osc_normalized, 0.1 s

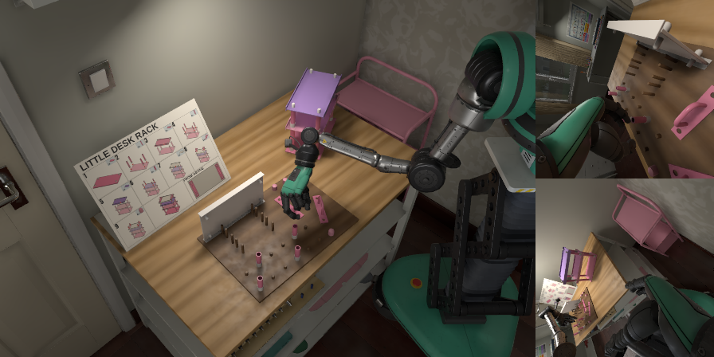R 306 -51 255, -49 86 -13, 64 26 -72, 96, tips 15 -12 123, 21 106 124, 4 106 125, -13 107 122, -28 104 102. L -16 637 101, -36 -33 -87, 62 -78 4, 29, tips 15 -24 124, 24 -69 125, 7 -69 125, -10 -40 66, -21 -39 60. Base. Camera -848 728 1152, 68 0 -74, 0 -100 -1

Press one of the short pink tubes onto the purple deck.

[0.000, 0.000, 0.000, 0.000, 0.000, 0.000, -1.00, 0.000, 0.000, 0.000, 0.000, 0.000, 0.000, 0.000, 0.000, 0.000, 0.000, 0.000, 0.000, 0.000, 0.000, 0.000, -0.025, 0.015, 0.004, 0.054, -0.037, 0.091, 0.40, 0.000, 0.000, 0.000, 0.000, 0.000, 0.000, 0.000, 0.000, 0.000, 0.000, 0.000, 0.000, 0.000, 0.000, 0.000, 0.000, 0.000, 0.000]
